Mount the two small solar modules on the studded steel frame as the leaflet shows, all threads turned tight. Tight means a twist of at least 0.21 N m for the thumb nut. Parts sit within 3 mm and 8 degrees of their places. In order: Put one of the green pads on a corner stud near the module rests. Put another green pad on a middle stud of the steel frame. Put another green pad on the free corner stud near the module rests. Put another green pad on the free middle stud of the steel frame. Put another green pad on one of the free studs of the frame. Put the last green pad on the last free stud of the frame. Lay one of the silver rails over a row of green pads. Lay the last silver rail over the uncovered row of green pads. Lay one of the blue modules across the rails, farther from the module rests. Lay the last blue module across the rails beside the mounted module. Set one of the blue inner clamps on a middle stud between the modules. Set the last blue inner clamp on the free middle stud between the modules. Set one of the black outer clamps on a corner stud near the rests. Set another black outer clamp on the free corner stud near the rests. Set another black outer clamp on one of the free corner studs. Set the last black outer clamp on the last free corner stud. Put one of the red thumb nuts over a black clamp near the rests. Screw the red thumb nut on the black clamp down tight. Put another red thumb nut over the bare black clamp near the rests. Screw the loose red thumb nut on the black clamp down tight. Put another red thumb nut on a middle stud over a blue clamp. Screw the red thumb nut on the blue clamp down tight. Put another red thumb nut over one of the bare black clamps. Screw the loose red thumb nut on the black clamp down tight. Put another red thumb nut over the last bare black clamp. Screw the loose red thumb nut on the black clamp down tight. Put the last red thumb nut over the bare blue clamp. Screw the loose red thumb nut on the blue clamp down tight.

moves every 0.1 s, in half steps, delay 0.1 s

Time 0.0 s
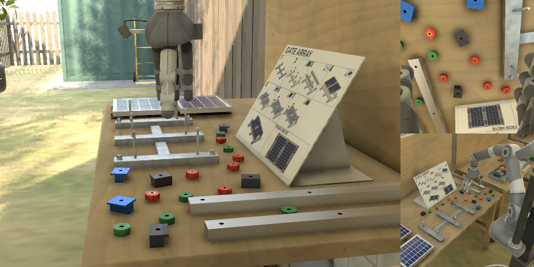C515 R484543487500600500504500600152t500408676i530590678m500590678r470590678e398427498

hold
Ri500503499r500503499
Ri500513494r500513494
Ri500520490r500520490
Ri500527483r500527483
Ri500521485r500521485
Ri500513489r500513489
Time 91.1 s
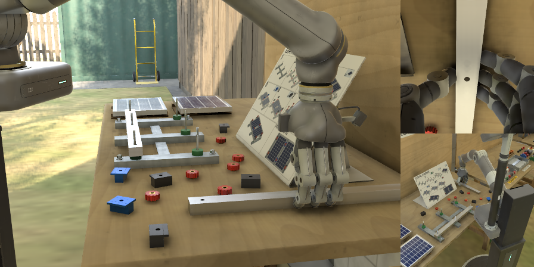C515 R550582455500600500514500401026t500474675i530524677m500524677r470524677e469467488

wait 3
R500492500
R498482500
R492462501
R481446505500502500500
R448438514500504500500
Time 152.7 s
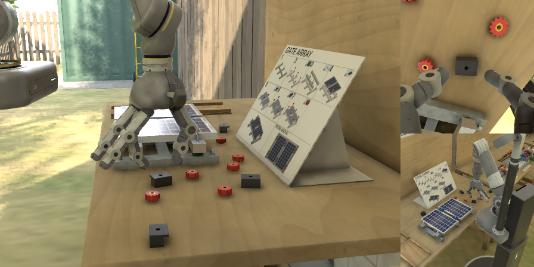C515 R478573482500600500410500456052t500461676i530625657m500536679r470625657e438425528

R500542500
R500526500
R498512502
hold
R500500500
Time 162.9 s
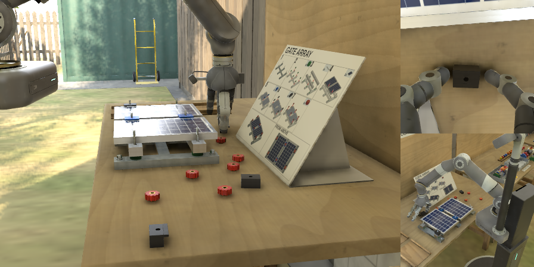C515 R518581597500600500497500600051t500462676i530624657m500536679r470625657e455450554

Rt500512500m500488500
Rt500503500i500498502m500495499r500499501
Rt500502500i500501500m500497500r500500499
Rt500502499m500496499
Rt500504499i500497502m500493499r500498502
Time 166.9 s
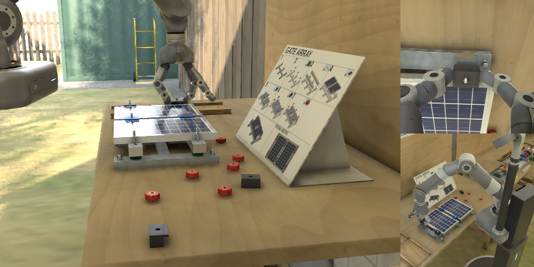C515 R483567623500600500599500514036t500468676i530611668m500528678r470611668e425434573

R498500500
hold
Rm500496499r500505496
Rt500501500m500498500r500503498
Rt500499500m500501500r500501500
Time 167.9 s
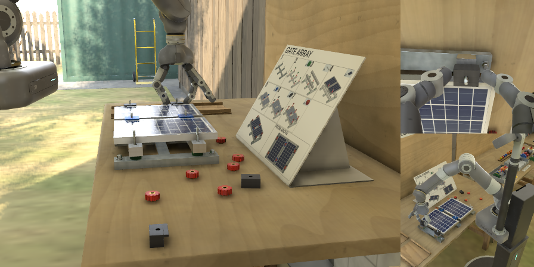C515 R483567623500600500599500514044t500464676i530611667m500532679r470612668e425435573

Rt500498500i500510492r500509492
Ri500508493r500505496
Ri500506496r500508493
R500486500r500508493
R500468498i500502499r500505496
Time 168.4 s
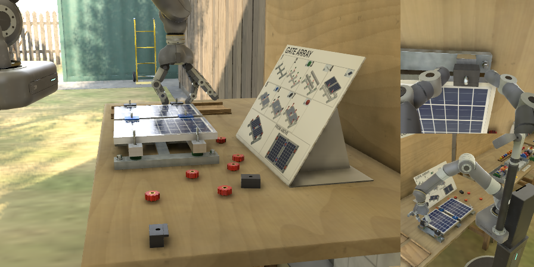C515 R483567623500600500599500514052t500462676i530624658m500537679r470621661e425435573

R499456472500506500500r500504496
R499454434500516500500r500502498
R499466399500522500500
R498482377500528502500
R497492369500530502500
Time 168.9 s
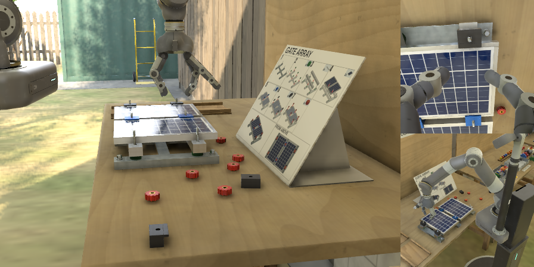C515 R483556607501600500600499502052t500462676i530624658m500537679r470625657e420426564

R497496367500530500500
R497494367500530500500e481472454
R497494367498530502500e483478456
R497496369498530502500e487482454
R499498367498530502500
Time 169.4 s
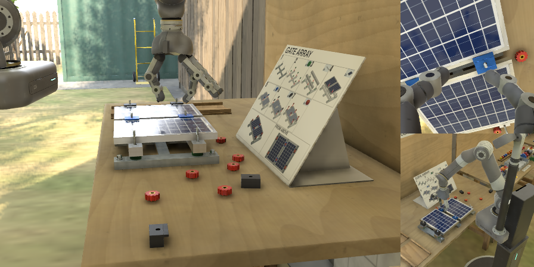C515 R482555570500600501596500472052t500462676i530624658m500537679r470625657e415417549

R499498367498530500500
R497502369498530500500
R497504369498530500500
R497506369498530502500
R497506369500530502500
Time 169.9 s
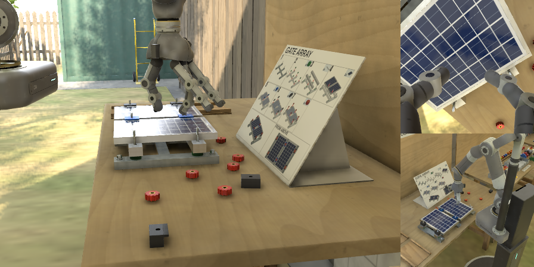C515 R482555533500600501584500445052t500462676i530624658m500537679r470625657e414414536

R497508369500528500500
R497510369498530500500
R499512369498530500500
R499514369498530500500
R497514369498530500500
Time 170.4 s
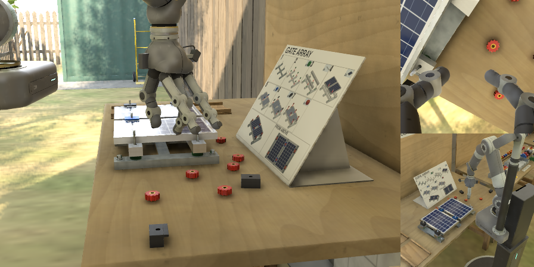C515 R481558496500600501565501424052t500462676i530624658m500537679r470625657e421415527

R497516369498530500500
R499516369498530500500
R499518369498530500500
R497518369498528500500e550538447
R497520371498528500500e547542443
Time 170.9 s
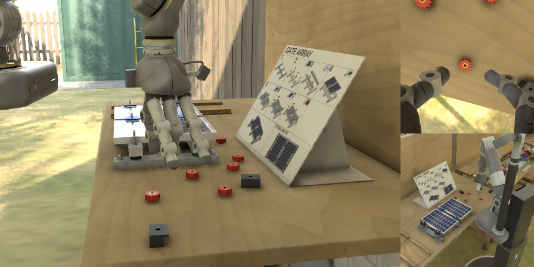C515 R480563459499600501540501408052t500462676i530624658m500537679r470625657e434423513

R497520371498530498500e541546436
R496520373498530498500
R498518379498528500500
R499514405498522500500
R499510439498514498500
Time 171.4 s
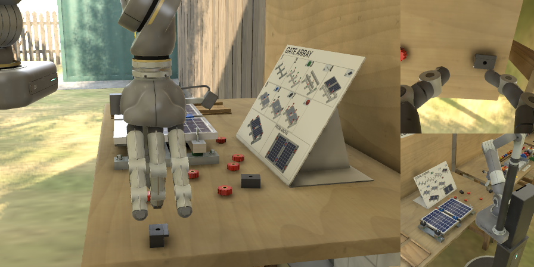C515 R479568425499600501514501401052t500462676i530624658m500537679r470625657e446437496

R499504470498506498500
hold
hold
hold
R500510500
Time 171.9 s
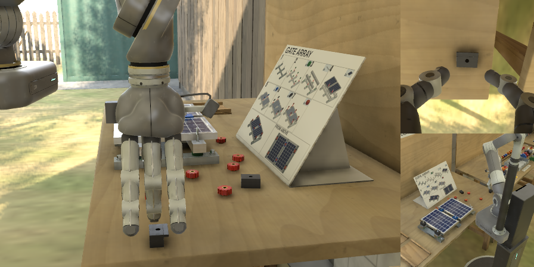C515 R479569419500600500509500400052t500462676i530624658m500537679r470625657e447441490

R502526500
R502542500
R502550500500498500500
R500542500
R500526502
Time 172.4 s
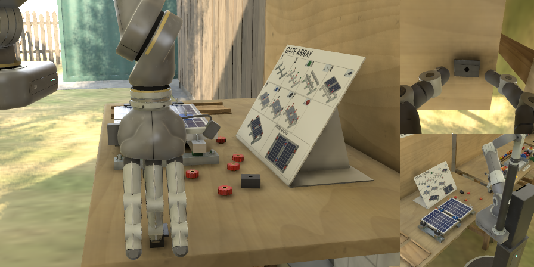C515 R480579419500600501510501401052t500462676i530624658m500537679r470625657e450445488

R500510502
hold
R500500500
Rt500504500m500495500
R500500500t500512500m500488500
Rt500503499i500499500m500494498r500497502
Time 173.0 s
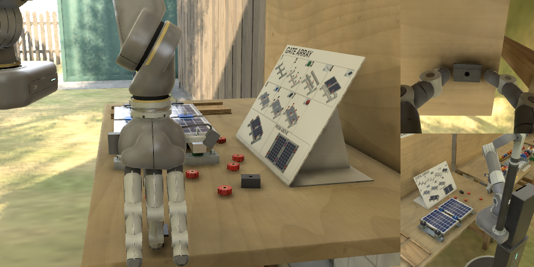C515 R480581419500600500510500401047t500463676i530624658m500534679r470625657e451447487

Rt500502500i500501499m500497499r500499500
Rt500502499m500497499
Rt500504499i500501499m500494499r500498502
Ri500498502
Ri500497503r500496504
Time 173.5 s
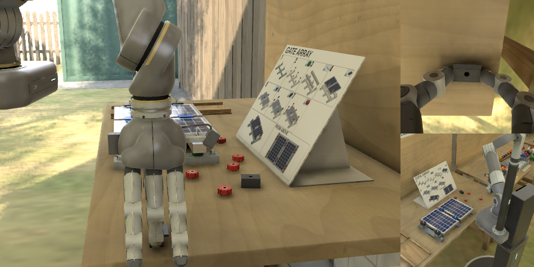C515 R480581419500600500510500401037t500468675i530621660m500528678r470623658e451447487

Ri500497502r500494505
Rr500492506
Rr500492506
R500498500
R500494500
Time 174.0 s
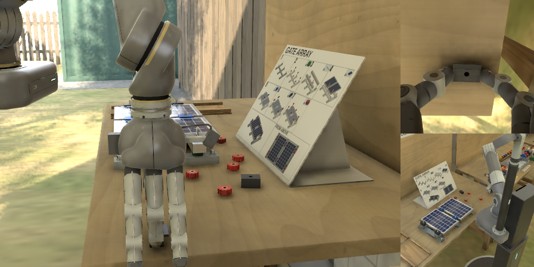C515 R480581419500600500510500401037t500468675i530612667m500528678r470613666e451447487

R500484500
R500466502
R499450510500496500500
R491446545500478500500
R484452585500458500500
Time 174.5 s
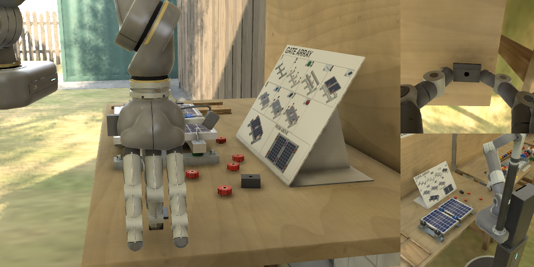C515 R479573421500600500514500401037t500468675i530612667m500528678r470611667e448442489

R479464610500448500500
R478474620500442502500
R476480622500440502500
R476480622502440502500
R476480622502442502500
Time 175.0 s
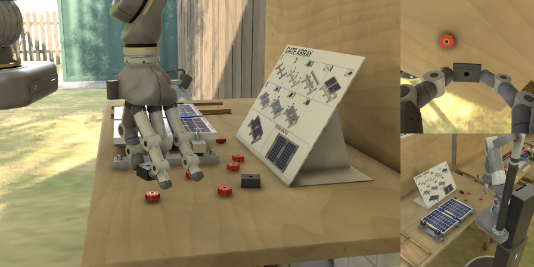C515 R473564452501600499562499421037t500468675i530612667m500528678r470611667e433424504

R478480622502442502500
R478480622502442502500
R478480620502442502500
R478480620502442500500
R479480618502442500500
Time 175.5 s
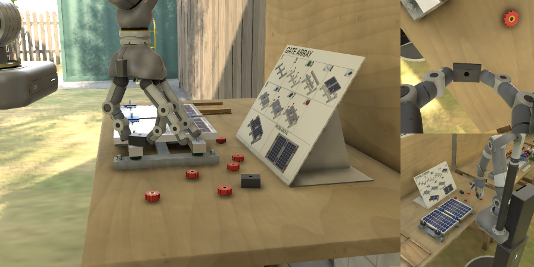C515 R467559486500600499595499467037t500468675i530612667m500528678r470611667e415413516

R477480614502444502500
R480482604502450502500
R487486577502464502500
R493492547502478500500
R496498522502490500500
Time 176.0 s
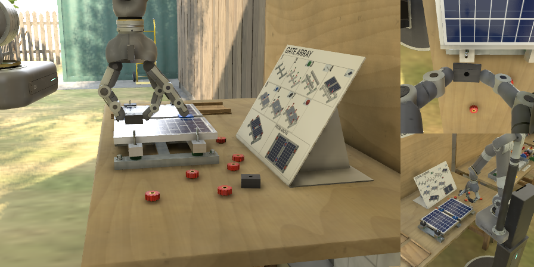C515 R462554513500600499599500512037t500468675i530612667m500528678r470611667e400408522

hold
hold
hold
hold
R502512500
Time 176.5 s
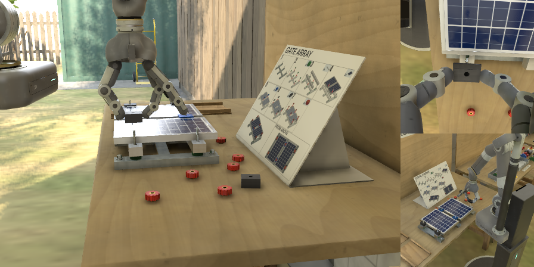C515 R461554514500600500599500515037t500468675i530612667m500528678r470611667e399408522

R502526500
R500530500
R498526498
R498526498
R500530500
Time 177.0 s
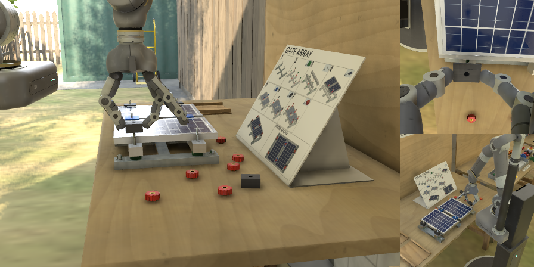C515 R461561514500600500599500514037t500468675i530612667m500528678r470611667e406410523

R500530500
R500524500
R500512500
hold
hold
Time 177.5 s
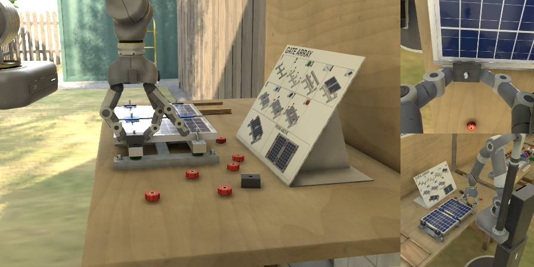C515 R462567514500600500599500514036t500468675i530612667m500528678r470611667e413412523

Rt500502500i500504497m500497500r500499500
Rt500501500i500501499m500499500
Rt500499500i500501500m500501500r500501500
Rt500498500m500502500
Rt500496500m500503500
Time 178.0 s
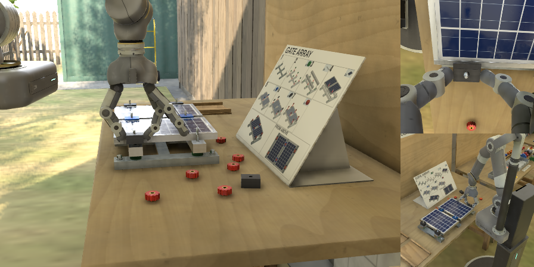C515 R462567514500600500599500514039t500467676i530611668m500529678r470612667e413412523

Rt500495500i500499501m500504500
Ri500506495m500506500r500505496
Ri500509493r500508494
Ri500509492r500509493
Rt500499500i500509493r500507494
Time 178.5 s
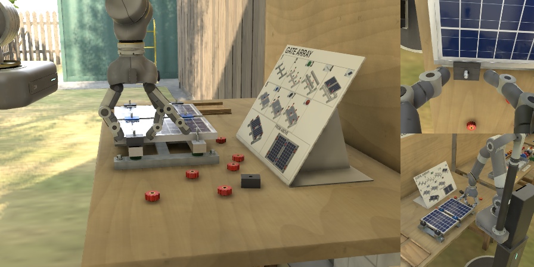C515 R462566514500600500599500514050t500462676i530616664m500535678r470618663e413412523

R500498500i500505496m500501500r500505496
R500484500i500505496r500503497
R502466498500504500500i500503497r500503497
R515454490500524500500
R532454482498548500500i500503497
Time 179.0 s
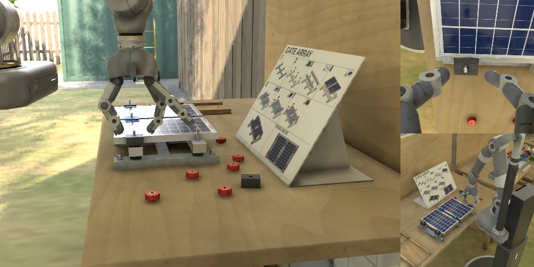C515 R462561514500600500599500511051t500462676i530622659m500536678r470624658e409411523

R551476474496574502500
R560502467496592502500e558518519
R565516463498598502500e574526524
R567516463498598502500e574532522
R565514463498598502500
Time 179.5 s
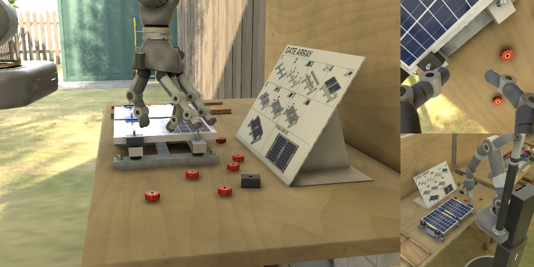C515 R477559505498600498577501436051t500462676i530622659m500536678r470625657e416413526

R565512463498598502500
R565512463498598504500
R565514463498598504500
R565514461498598502500
R565514461500598502500
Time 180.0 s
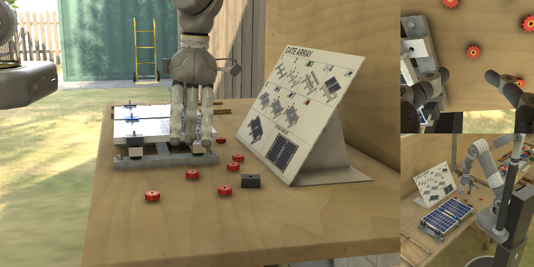C515 R495562495492600501491500400051t500462676i530622659m500536678r470625657e437425532

R565514461500598502500
R565514461500598502500
R563514463502598500500
R563514461502598498500
R561512463502594498500
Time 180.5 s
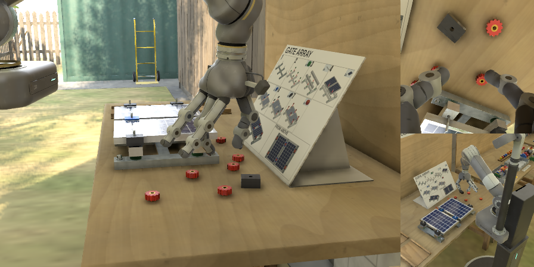C515 R513566485494599509413499450051t500462676i530622659m500536678r470625657e454441533

R554512468502584500500
R539508476502562498500
R524506485502538498500
R509502493500518498500
R502500498
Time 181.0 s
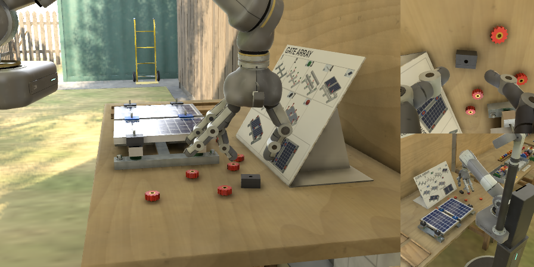C515 R525569478500599513400499508051t500462676i530622659m500536678r470625657e463454532

hold
hold
R498514500
R498530500
R500544500
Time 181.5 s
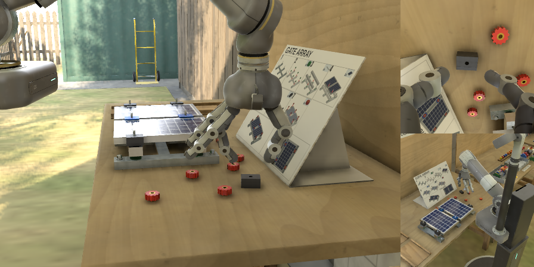C515 R525571478501599512400500509051t500462676i530622659m500536678r470625657e464454532

R500550502
R498544500
R498528500
R500512500
hold
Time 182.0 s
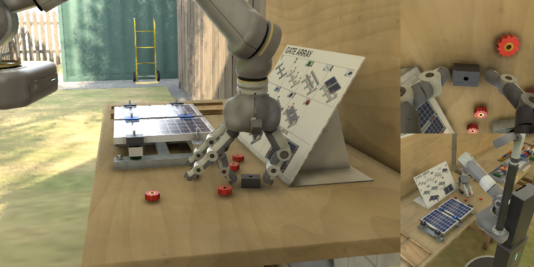C515 R524581478501599512400500509051t500462676i530622659m500536678r470625657e467460531

hold
Rt500504500i500502498m500496500
Rt500512500m500488500
Rt500503500i500501499m500495499r500498502
Rt500502500i500503497m500498500r500501500
Rt500501500m500498500
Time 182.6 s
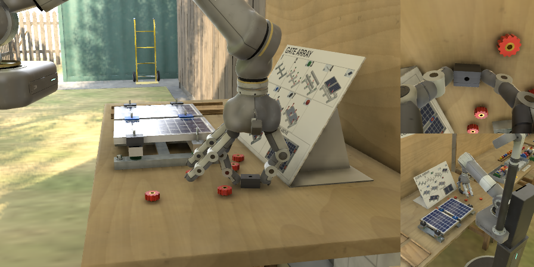C515 R525581478501599512400500509038t500468676i530621660m500529678r470624657e467460531

Rt500504499i500501499m500494499r500497502
Ri500499501r500495505
Ri500498501r500495504
Ri500498501r500498502
Ri500498501r500498502
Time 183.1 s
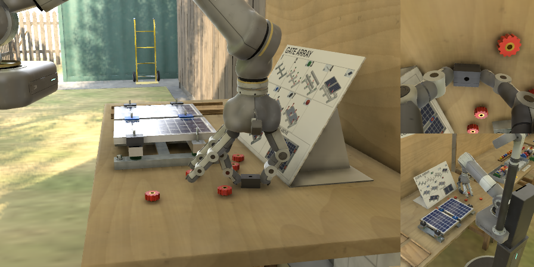C515 R525581478501599512400500509037t500468676i530619662m500528678r470619662e467460531

Ri500494504r500496503
Ri500494505r500498501
R500494500
R500486500
R500470500i500500499
